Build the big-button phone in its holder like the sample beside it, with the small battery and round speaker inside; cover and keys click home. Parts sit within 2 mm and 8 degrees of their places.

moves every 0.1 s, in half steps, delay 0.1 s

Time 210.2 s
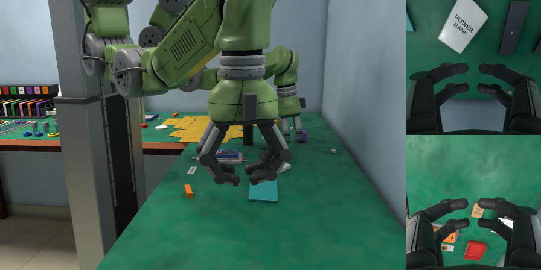C516 R518550363500600500600500510014t518485630i518515630m482514630r482486630e473515421 L573580507516599499518499598014t518515631i518485631m482485631r482514630e492530539

hold
hold
hold
L527504509501502502500
L554506518499504503500
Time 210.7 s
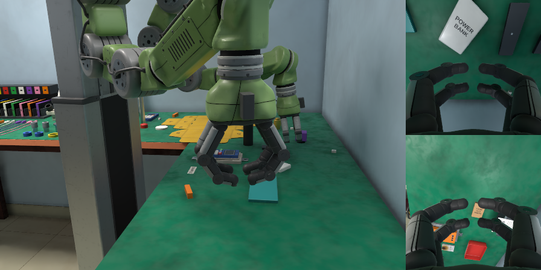C516 R517550363500600500600500510014t518485630i518515630m482514630r482486630e473515420 L573580507516599499518498598014t518515631i518485631m482485631r482514630e493530539

L579508528499508503500
L595510537501510502500
L602512545501510504500
L602512551501508504500
L599512559501508502500
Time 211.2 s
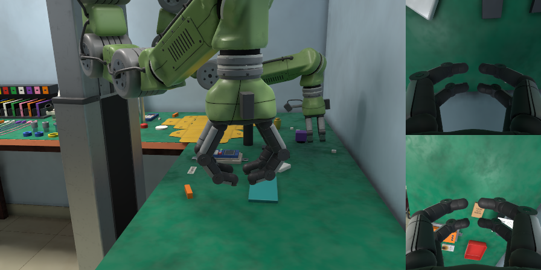C516 R517550363500600500600500510014t518485630i518515630m482514630r482486630e473515420 L596583516511599498525499597014t518515631i518485631m482485631r482514630e511528535

L591510562501510502500
L578508561501508502500
L563506555500508500500
L546506543500506500500
L530504529
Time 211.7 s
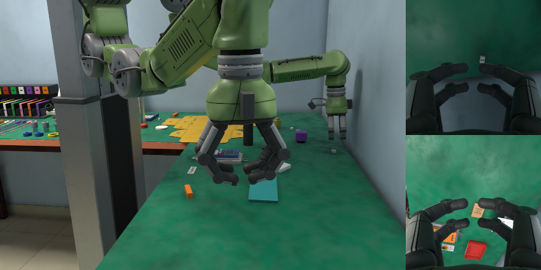C516 R517550363500600500600500510014t518485630i518515630m482514630r482486630e473515420 L617586530508600497532501595014t518515631i518485631m482485631r482514630e533522538

L514500516
hold
hold
hold
hold
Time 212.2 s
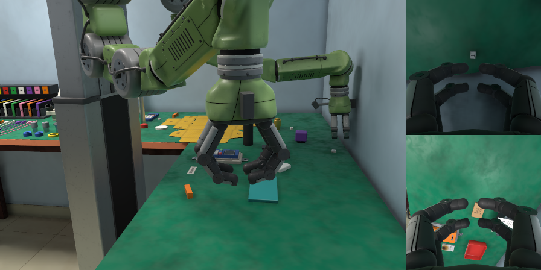C516 R517550363500600500600500510014t518485630i518515630m482514630r482486630e473515420 L620587533508600497533500594014t518515631i518485631m482485631r482514630e538520539

hold
L497500499
hold
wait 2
L498512501i500501500
L498526501
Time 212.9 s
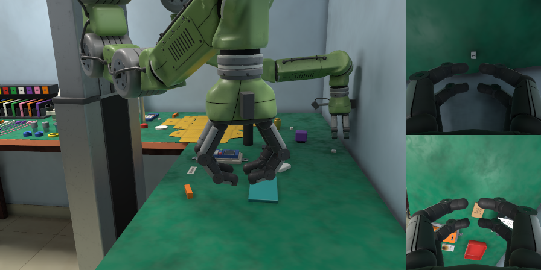C516 R517550363500600500600500510014t518485630i518515630m482514630r482486630e473515420 L620587533508600497533500594014t518515631i518485631m482485631r482514630e537520539

L500534500
L500534500500498500500
L498528501
L498520501
L498518501
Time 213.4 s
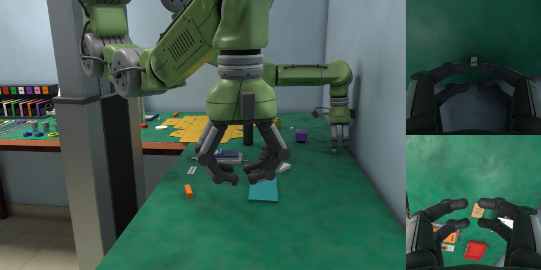C516 R517550363500600500600500510014t518485630i518515630m482514630r482486630e473515420 L620595533508600497532500595013t518515631i518486631m482485631r482514630e539522539

L498520501
hold
hold
L498498501
hold
Lt500497500i500503500m500503500r500498501
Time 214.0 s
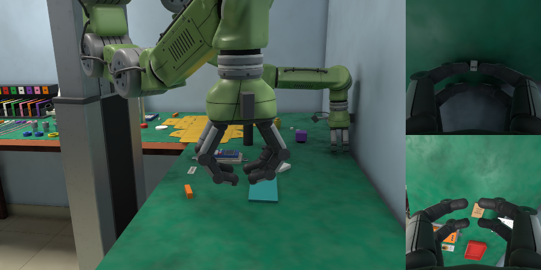C516 R517550363500600500600500510014t518485630i518515630m482514630r482486630e473515420 L620599533508600497532500595013t518515631i518486631m482485631r482514630e539523539

Lt500495500i500505500m500505500r500496501
Lt500495500i500505500m500505500r500495501
Lt500496500i500506500m500505500r500495500
Lt500501500i500501500m500505500r500494500
Lt500501499m500505500r500494499
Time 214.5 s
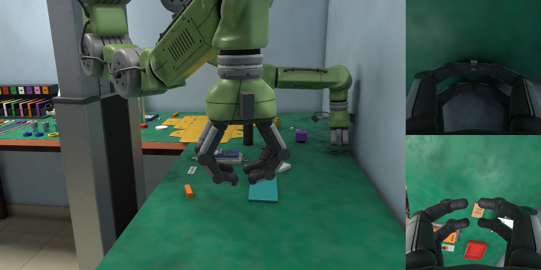C516 R517550363500600500600500510014t518485630i518515630m482514630r482486630e473515420 L620599533508600497532500595005t518511632i518490632m482491631r482509631e539523539

Lt500498498i500504497m500502498r500498498
Lt500496497i500506496m500504496r500496496
Lt500496498
L498492501t500495498i500507497
L496482501502496499500
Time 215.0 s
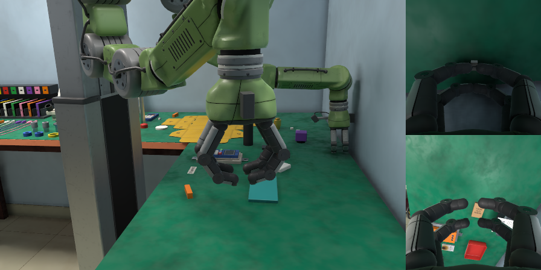C516 R517550363500600500600500510014t518485630i518515630m482514630r482486630e473515420 L620599533508600497532500595005t518511631i518490631m482494629r482506629e539523539

L488472496501484497500m500503499
L473466491500468500500
L455462483500444500500
L440462477500426500500
L433468476498416501500
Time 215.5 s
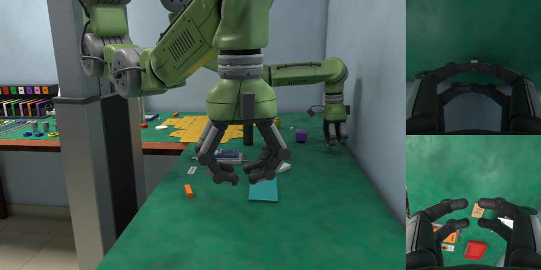C516 R517550363500600500600500510014t518485630i518515630m482514630r482486630e473515420 L613591530509600501502499600005t518511631i518490632m482494629r482506629e532524538

L435472475498414501500
L435476475498414501500
L435478475501414502500
L433480476499414503500e459496494
L436480477498416501500
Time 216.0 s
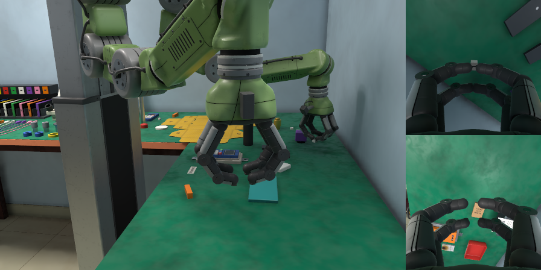C516 R517550363500600500600500510014t518485630i518515630m482514630r482486630e473515420 L596584524507600507431500573005t518511631i518490632m482494629r482506629e517524536

L441484479500424500500
L449486483501434502500
L461490487499450503500
L473494491499464503500
L485498495498480501500
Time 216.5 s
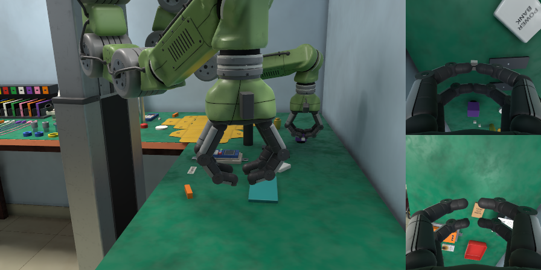C516 R517550363500600500600500510014t518485630i518515630m482514630r482486630e473515420 L583580519502600509403500522005t518511631i518490632m482494629r482506629e508521535

L496498500500494500500
L499498503
hold
hold
hold
B497499500
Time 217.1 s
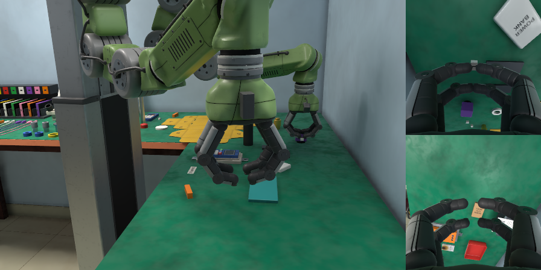C516 R517550363500600500600500510014t518485630i518515630m482514630r482486630e473515420 L582580519502600509401500517005t518511631i518490632m482494629r482506629e507521535

B489498500
B477496500
B464494500
B453493501
B445491501
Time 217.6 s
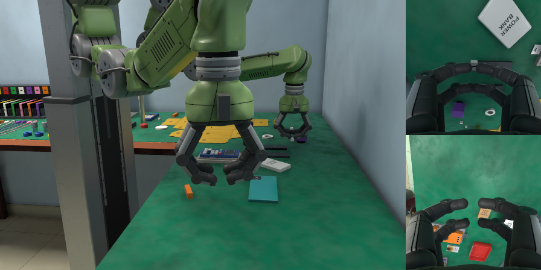C516 R507550365499600500600500510014t518485630i518515630m482514630r482486630e464515422 L572581521501600509401500517005t518511631i518490632m482494629r482506629e498520537

B439490501
B435489501
B435489501
B437489501
B441490500
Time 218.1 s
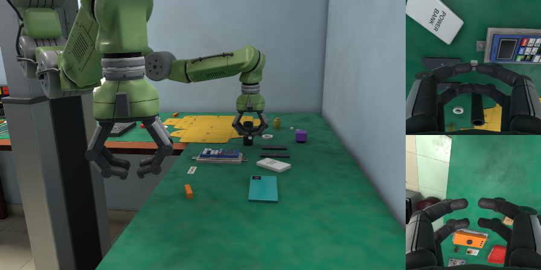C516 R474550372500600500599500510014t518485630i518515630m482514630r482486630e433515428 L538580527502600509401500517005t518511631i518490632m482494629r482506629e467521543

B446492500
B454493500
B465494501
B477496501
B489498500
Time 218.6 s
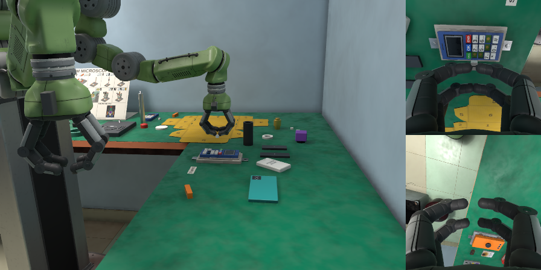C516 R449550377501600500599499510014t518485630i518515630m482514630r482486630e407515433 L513579533502600509401501517005t518511631i518490632m482494629r482506629e440521548

hold
hold
hold
hold
hold
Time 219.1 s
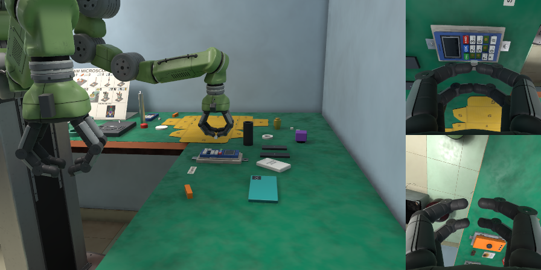C516 R449550377500600500599500510014t518485630i518515630m482514630r482486630e404515433 L513580532501600509401500517005t518511631i518490632m482494629r482506629e438521549

R492496503
hold
hold
hold
hold
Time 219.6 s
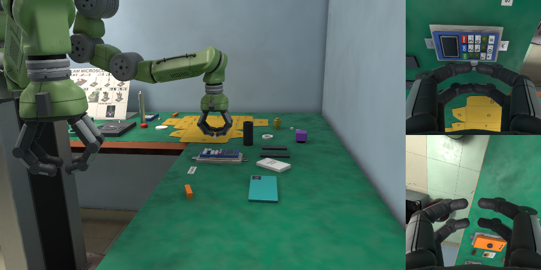C516 R448550377500600500599500510014t518485630i518515630m482514630r482486630e404515434 L512580532502600509401500517005t518511631i518490632m482494629r482506629e438521549

L501520504
L505542507
L507546508498498501500
L506534504
L503518503
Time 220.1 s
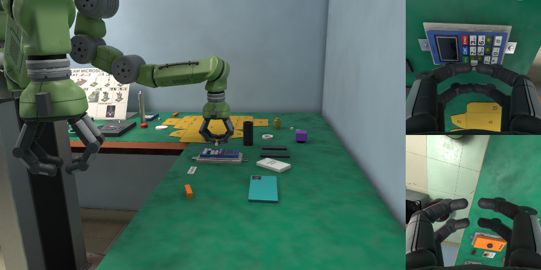C516 R448550377500600500599500510014t518485630i518515630m482514630r482486630e404515434 L514588533501600508401500516005t518511631i518490632m482494629r482506629e439523549

L499506503
hold
hold
L498504501497502486500
L498510501495502474500
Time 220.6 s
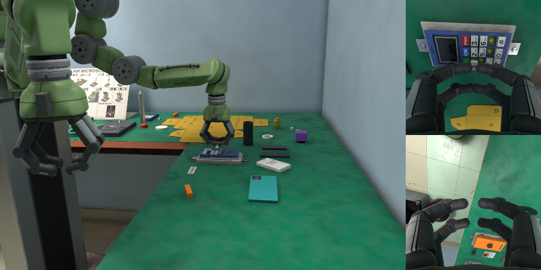C516 R448550377500600500599500510014t518485630i518515630m482514630r482486630e404515434 L514589533502600508401501516005t518511631i518490632m482494629r482506629e439524549

L496510501497502480500
L496506501
L500506500499500498500
L500508500
hold
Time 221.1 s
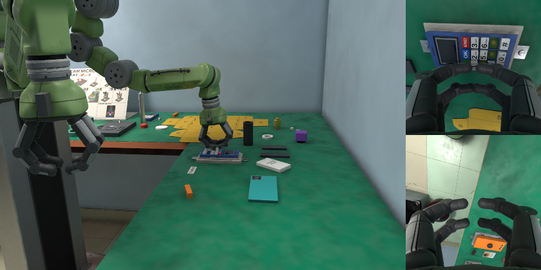C516 R448550377500600500599500510014t518485630i518515630m482514630r482486630e404515434 L514592533514599506402512517005t518511631i518490632m482494629r482506629e432527551

L499502503
hold
hold
hold
hold
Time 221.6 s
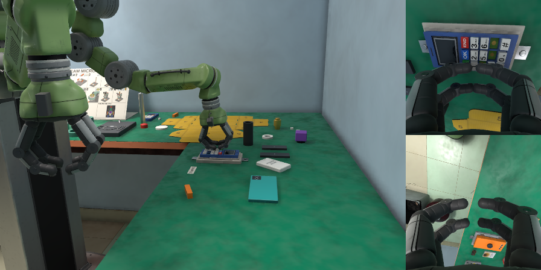C516 R448550377500600500599500510014t518485630i518515630m482514630r482486630e404515434 L514592533514599506402512517005t518511631i518490632m482494629r482506629e432527551

hold
L501498502
hold
hold
Lt500497498i500505497m500503499r500498499
Lt500499499i500502499m500501499r500499499
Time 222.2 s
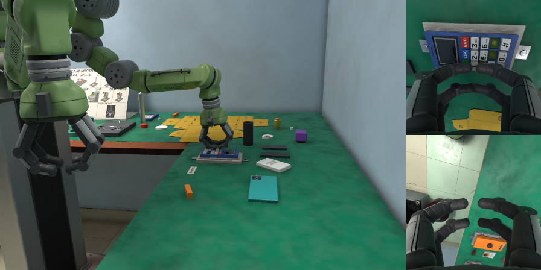C516 R448550377500600500599500510014t518485630i518515630m482514630r482486630e404515434 L514592533513599506402512517005t518511631i518490632m482494629r482506629e432527551

Lt500501500i500499500m500499500r500501500
Lt500502500i500498500r500501500
Lt500502500i500497500m500498500r500502500
Lt500502500i500496500m500495500r500505500
Li500498500m500495501
